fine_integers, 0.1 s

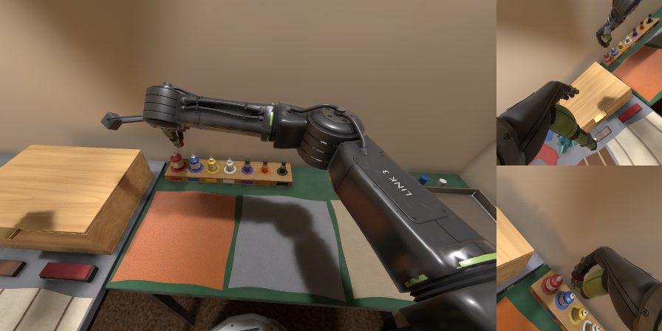R 582 129 141, 18 2 -98, 97 14 18, 6, tips 16 36 124, 24 52 124, 5 60 125, -10 43 56, -22 42 51. L 319 451 312, -1 0 -100, -94 34 1, 96, tips 15 12 123, 21 -106 124, 4 -106 125, -13 -107 122, -28 -104 102. Base. Head -8 45. Camera 102 -8 495, 70 -10 -71, -14 -99 0
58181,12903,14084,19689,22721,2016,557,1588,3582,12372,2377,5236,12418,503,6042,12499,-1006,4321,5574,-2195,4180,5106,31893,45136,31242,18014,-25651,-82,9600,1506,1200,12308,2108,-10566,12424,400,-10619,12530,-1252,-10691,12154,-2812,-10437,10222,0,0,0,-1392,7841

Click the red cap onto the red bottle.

58527,14722,13160,19514,22847,2114,0,1487,5682,11472,2151,4649,12195,510,4496,11733,-1017,4346,5546,-2156,4184,5122,31879,45095,31214,18010,-25653,-72,9600,1506,1200,12308,2108,-10565,12424,400,-10618,12530,-1252,-10691,12154,-2812,-10436,10222,-7,1,-2,-1392,7832
